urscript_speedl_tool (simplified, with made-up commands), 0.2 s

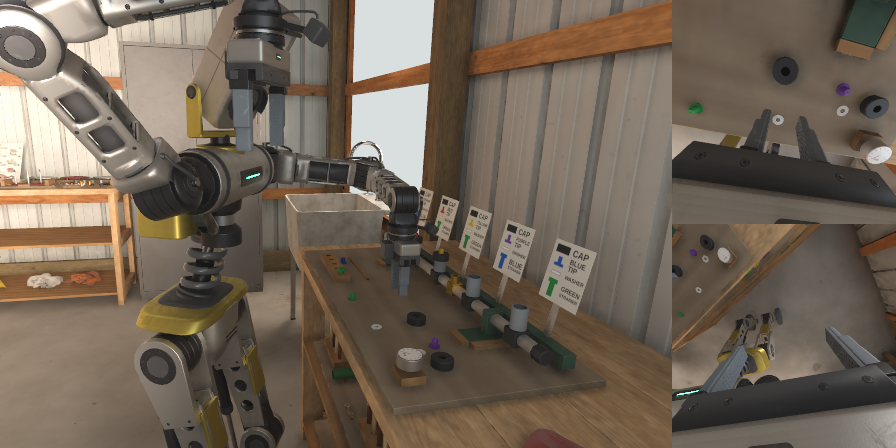R -101 31 619, 0 100 0, -20 0 -98, 110. L 157 384 980, 1 100 0, 23 0 -97, 36. Base. Camera 499, 1 23 97, 100 -2 0

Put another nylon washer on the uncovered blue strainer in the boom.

right: speedl(in_tool([0.000, 0.000, 0.000, 0.00, 0.00, 0.00]), a=5)
right: rq_move(0)
left: speedl(in_tool([-0.156, -0.002, 0.140, 0.00, 0.00, 0.00]), a=5)
left: rq_move(172)
set_base([0.000, 0.000, 0.00])
